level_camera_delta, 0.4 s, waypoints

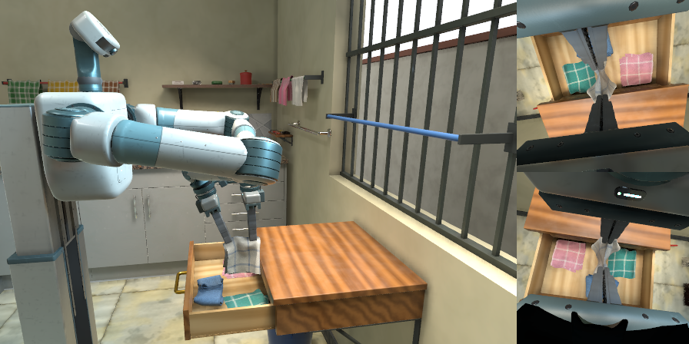R -106 466 1019, 35 93 6, 16 0 -99, 3. L -22 465 1033, 5 100 1, -16 -1 99, 2. Base. Camera 1372, 0 23 97, 100 1 0

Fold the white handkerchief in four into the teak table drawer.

R511520429500500500497 L512521430500500500503 B500500500
